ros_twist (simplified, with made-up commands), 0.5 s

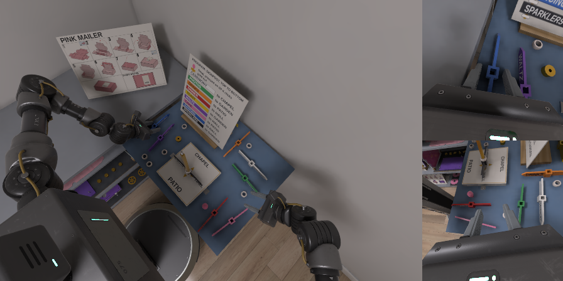R 517 -187 157, -18 69 -71, 97 25 0, 44. L 462 399 17, 70 5 -71, 7 -100 0, 47. Base. Camera 337 -132 961, 28 26 -92, 72 -70 2

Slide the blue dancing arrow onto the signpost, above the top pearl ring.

right_twist: {linear: {x: 0.000, y: 0.000, z: 0.000}, angular: {x: 0.00, y: 0.00, z: 0.00}}
right_gripper: {position: 0.044}
left_twist: {linear: {x: 0.000, y: 0.001, z: 0.003}, angular: {x: 0.00, y: 0.00, z: 0.00}}
left_gripper: {position: 0.000}
cmd_vel: {linear: {x: 0.000, y: 0.000}, angular: {z: 0.000}}
